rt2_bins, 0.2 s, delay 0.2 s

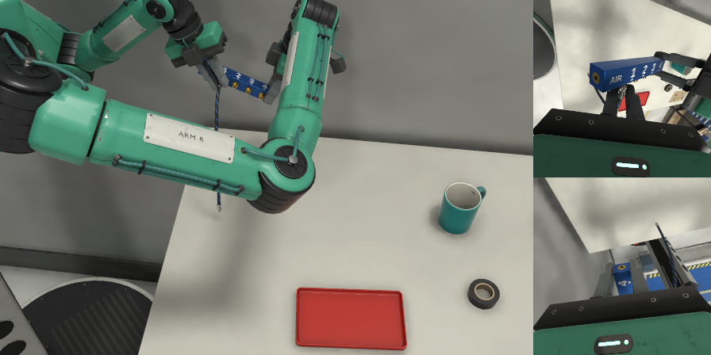R 575 -178 269, -35 23 -91, -69 -72 8, 25. L 483 -127 317, 26 -35 -90, 67 -61 42, 12. Camera -45 -996 1214, 38 52 -77, 79 -61 -1

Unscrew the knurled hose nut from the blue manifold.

0 128 128 128 128 128 128 255 128 128 126 92 92 135 255
